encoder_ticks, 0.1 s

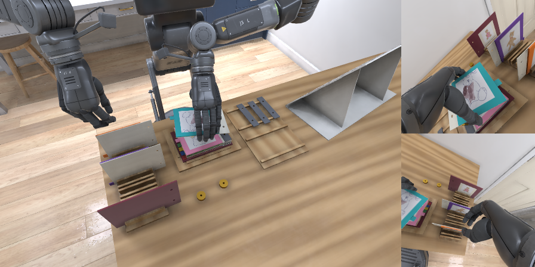R joints 87 64 -85 109 -106 73 -122, 470 -274 187, -21 17 -96, 96 -12 -24, 10, tips 15 34 124, 24 60 125, 6 59 125, -10 40 66, -21 39 60. L joints 80 15 -98 101 36 -73 89, 476 -50 91, 5 -6 -100, -99 15 -6, 96, tips 15 16 121, 21 -113 120, 4 -114 123, -13 -111 120, -28 -106 101. Torso joints 324. Base. Camera 870 -165 556, -59 18 -79, 30 96 0
3041,2771,1083,3285,840,2875,660,10,15,34,124,24,60,125,6,59,125,-10,40,66,-21,39,60,2956,2222,931,3193,2461,1214,3056,96,15,16,121,21,-113,120,4,-114,123,-13,-111,120,-28,-106,101,324,0,0,2048

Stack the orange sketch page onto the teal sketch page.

3010,2856,1077,3378,708,2766,614,10,15,34,124,24,60,126,6,59,125,-10,41,66,-21,39,60,2938,2183,936,3148,2475,1136,3107,96,14,5,124,21,-107,122,4,-114,123,-13,-107,121,-28,-105,101,324,0,0,2048
